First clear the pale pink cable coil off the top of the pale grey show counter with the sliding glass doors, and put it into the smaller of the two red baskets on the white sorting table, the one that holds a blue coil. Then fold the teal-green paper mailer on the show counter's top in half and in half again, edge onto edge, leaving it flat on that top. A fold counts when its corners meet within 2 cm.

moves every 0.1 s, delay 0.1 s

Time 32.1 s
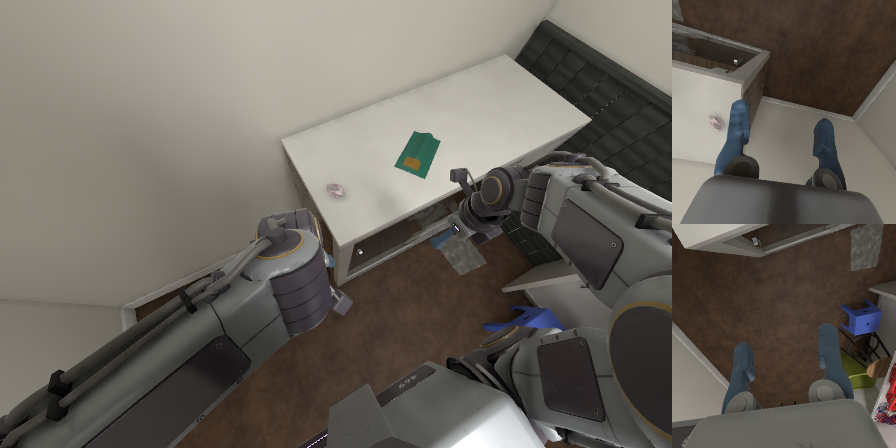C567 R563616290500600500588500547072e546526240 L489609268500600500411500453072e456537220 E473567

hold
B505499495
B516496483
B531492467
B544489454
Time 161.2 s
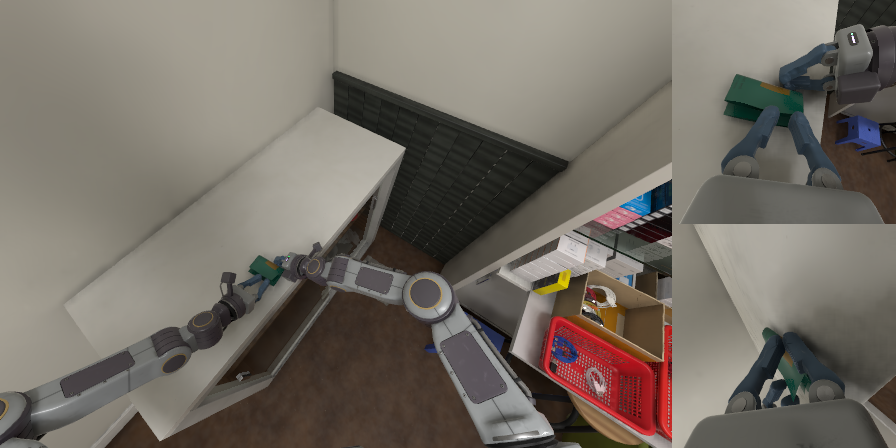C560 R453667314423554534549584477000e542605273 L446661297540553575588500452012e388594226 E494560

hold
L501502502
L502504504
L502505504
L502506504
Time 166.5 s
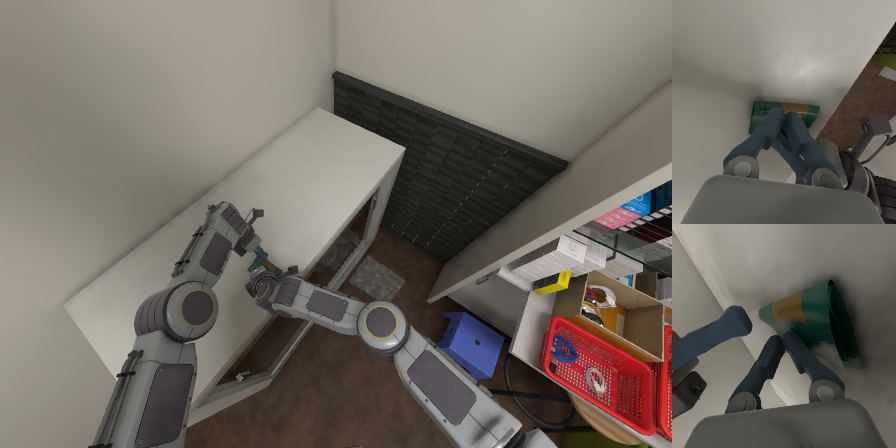C560 R437668307449564557542577452000e520610260 L443662315529594482579466450000e439592264 E494560

L506503494497500495500
L510505490494500492500
L512506488493500489500
L512509489493500490500
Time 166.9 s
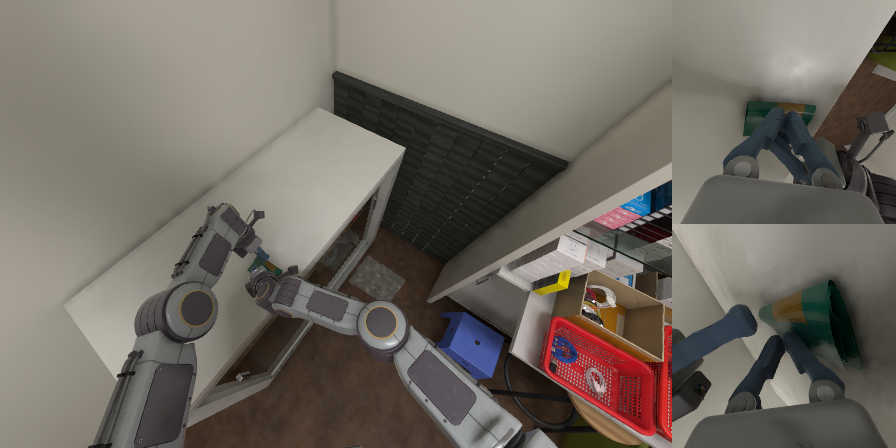C560 R437668307449564557542577452000e520610260 L445663314534592479578460451000e438593264 E494560

L508513493495500493500
L506514498498500496500
L504510502
L503507504
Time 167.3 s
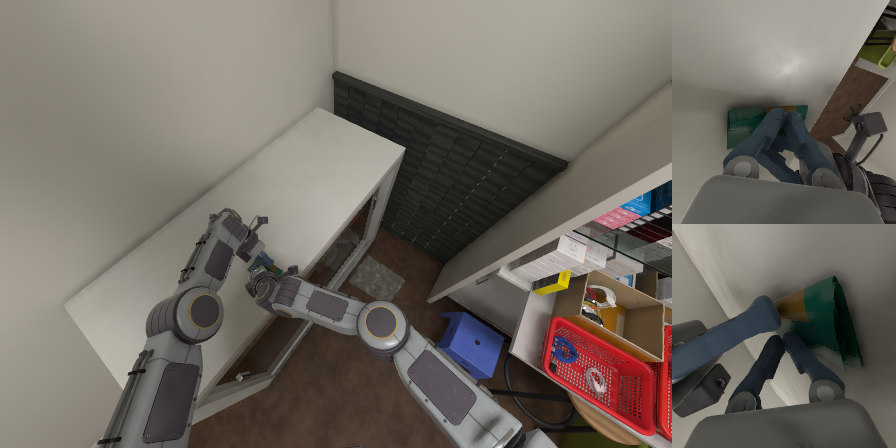C560 R437667307449564557542577452000e520610260 L448666311542587473573450454000e439599263 E494560

L503508503500500500500
L502507502
hold
hold
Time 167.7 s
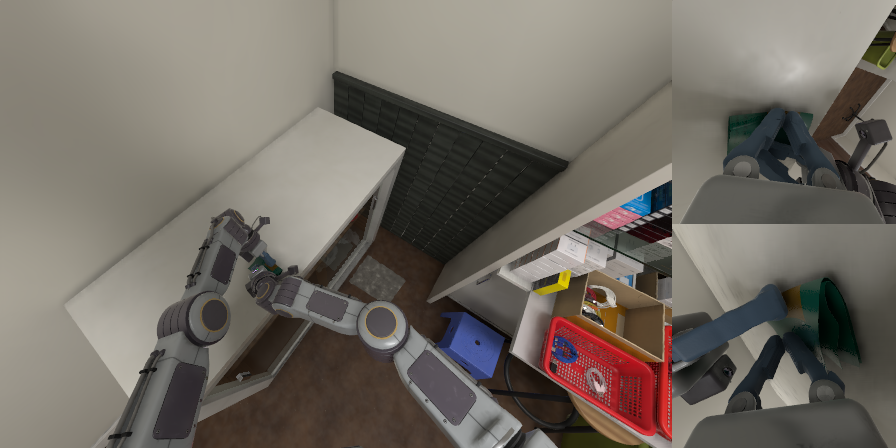C560 R437668307449564557542577452000e520610260 L448668312542586473573450454000e440603262 E494560

L502505499
hold
hold
hold
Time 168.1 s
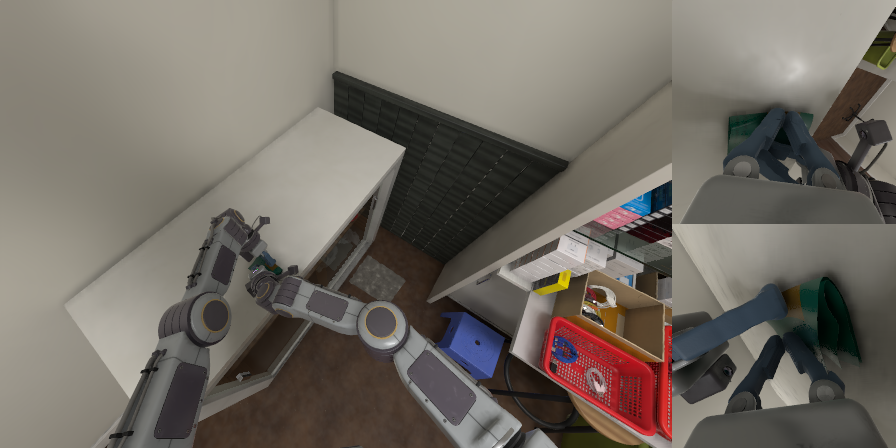C560 R437668307449564558542577452000e520610260 L448668312542586473573450454000e440604262 E494560

R501502499 L502500500
R501503499 L502495500
L504496501
L504499502e501500500
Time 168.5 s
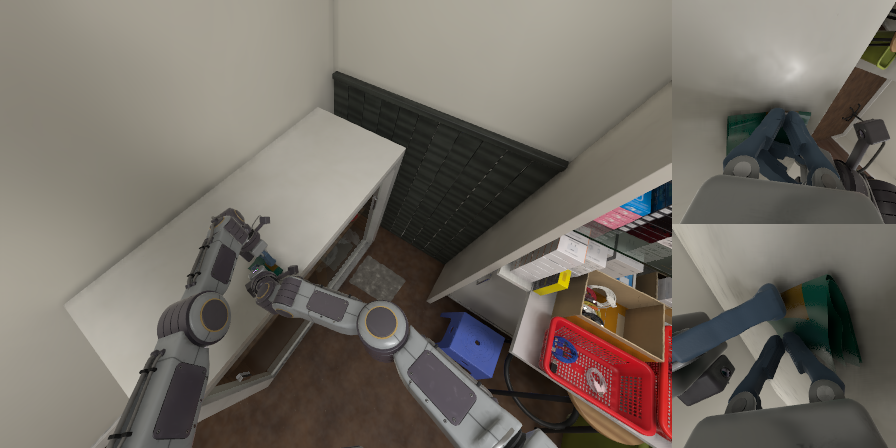C560 R437667307449564558542577452000e520610260 L449667312542587473573450454000e440602263 E494560

L503505502e500507498
L502508501e500511497
L501507500
hold
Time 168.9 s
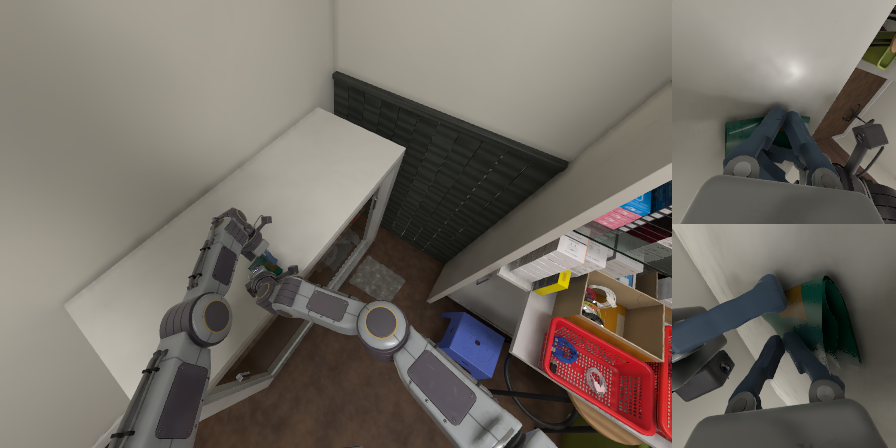C560 R437668307449564558542577452000e520610260 L449668313542587473573450454000e440604262 E494560

L501505499
L501503499
L500497500501500501500e497485503
L498490501502500503500e493470506
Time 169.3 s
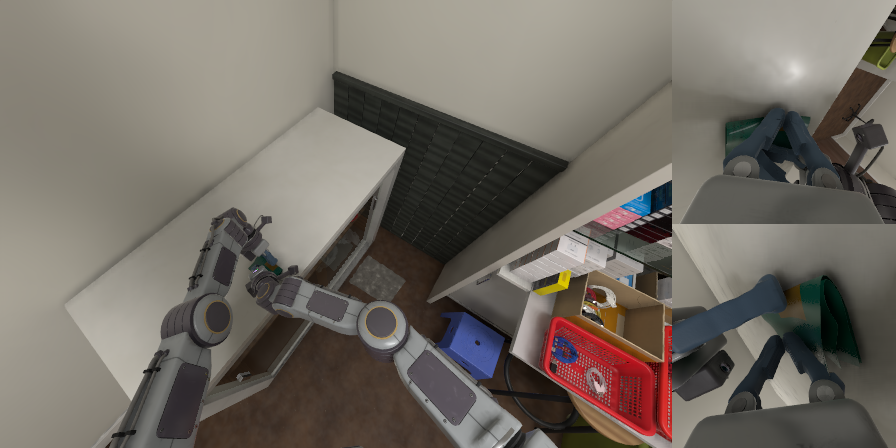C560 R437668307449564558542577452000e520610260 L450668313542587473573450454000e440605262 E494560

L492489504505500506500
L488492506506500509500
L488500505505500508500
L492507504504500506500
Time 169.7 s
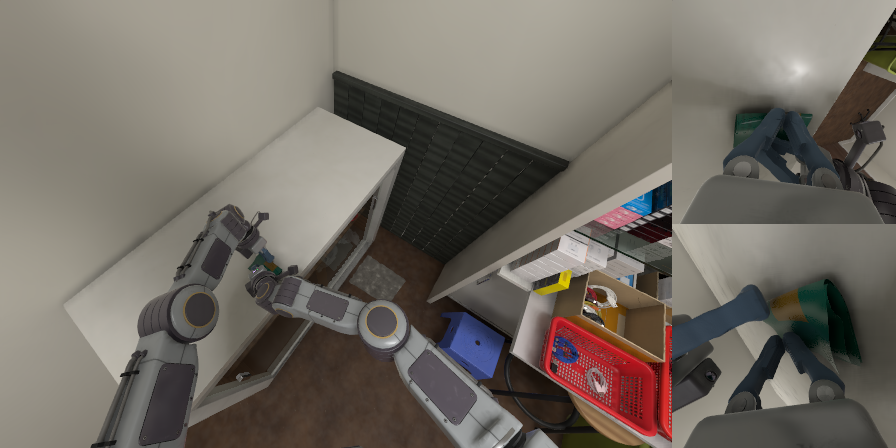C560 R437667307449564558542577452000e521610260 L447665315536591478577458452000e438595264 E494560

L497512503
L500513502
L500510501500500501500
hold
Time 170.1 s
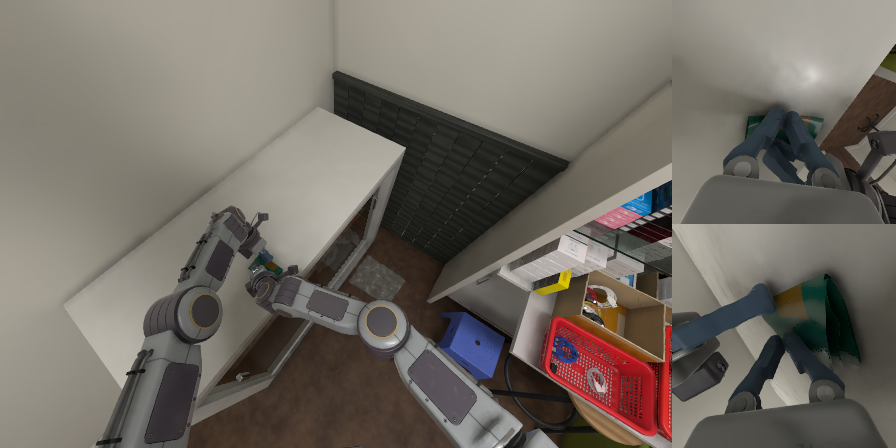C560 R437667307449564558542577452000e520610260 L445668316533592480578462451000e438597263 E494560

hold
L501504499
L499496500502500502500
L497489501503500504500
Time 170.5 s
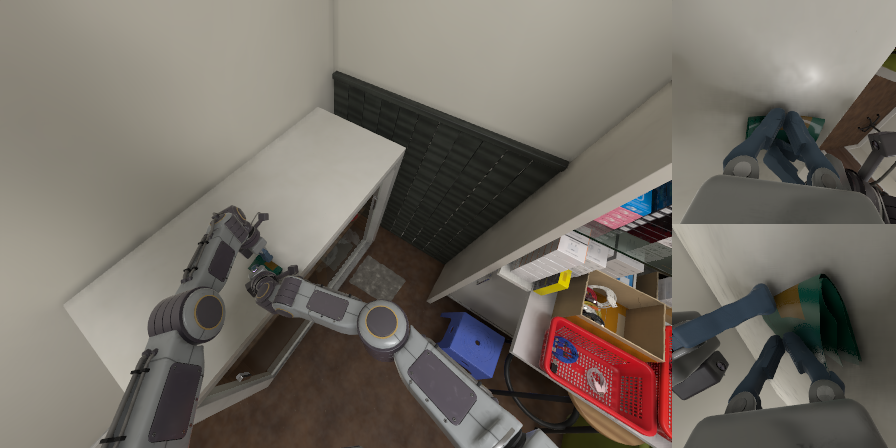C560 R437667307449564558542577452000e521610260 L445668316532593480579462451000e439598263 E494560

L491488504505500507500
L487492505506501510500
L488501505506501509500
L492509504504500507500
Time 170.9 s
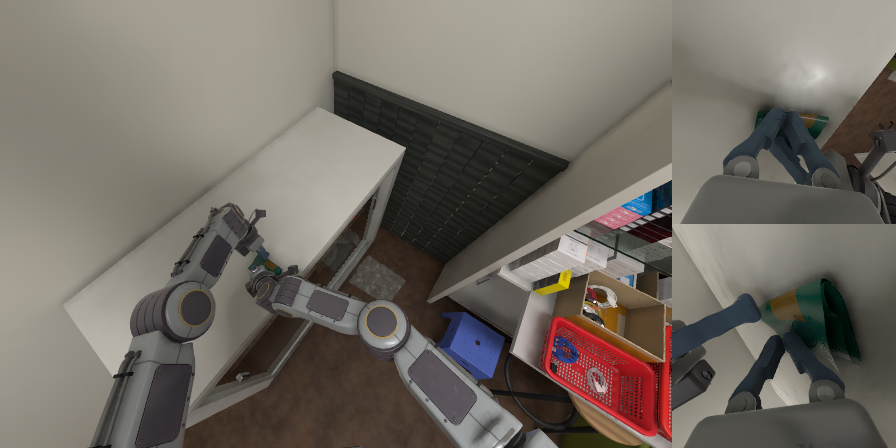C560 R437667307449564558542577452000e521610260 L442665317522596486582474448000e438590264 E494560

L496513504
L499514502
L500510501
L501506500
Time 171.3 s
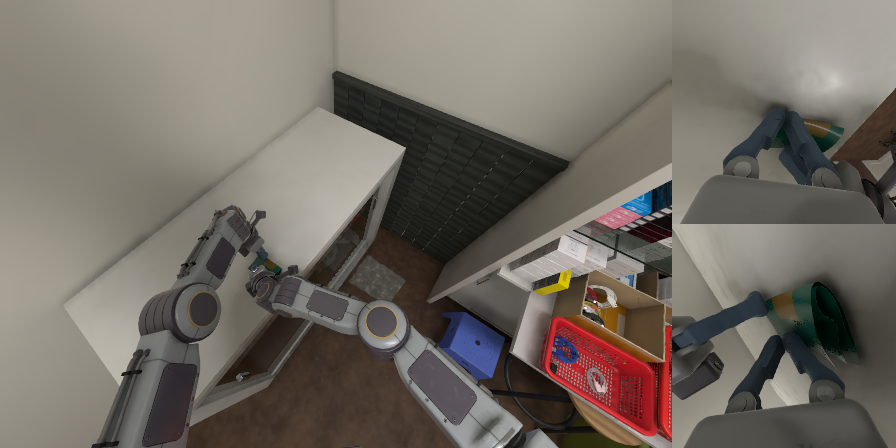C560 R437667307449564558542577452000e520610260 L440668319519597488582477448000e439594264 E494560

hold
hold
R502492498
R506481496
R517471491501496502500
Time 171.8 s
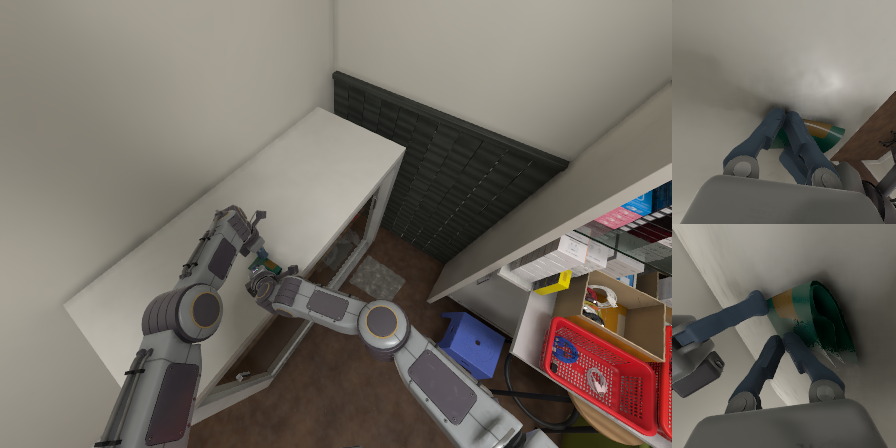C560 R437666307449564557543577452000e522609262 L440669319519597488583477448000e440595264 E494560

R530469486504492503500 L501503500
R545476483506488506500e570490532 L501495500
R553486483507486508500 L502486501
R551496487507487508500 L502478503
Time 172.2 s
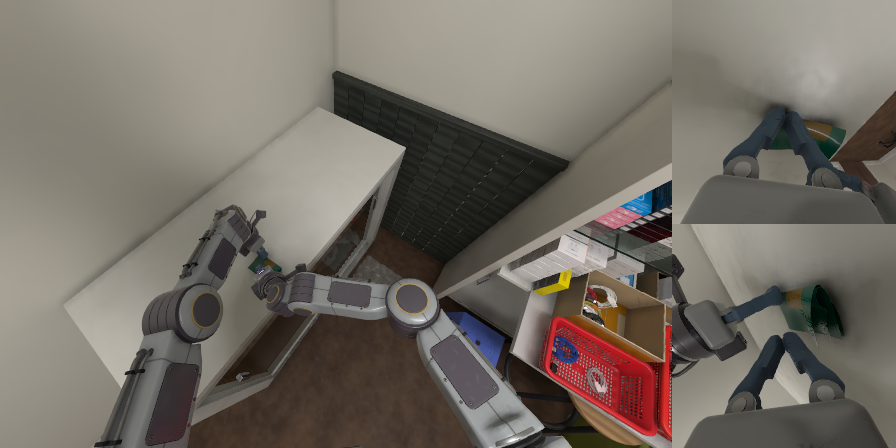C560 R446657303443560556543580458000e536605271 L440668319519597488583477448000e440594264 E494560

R541502490506490507500 L501475504
R525503494503494505500 L500482502
R513503497501497503500
hold
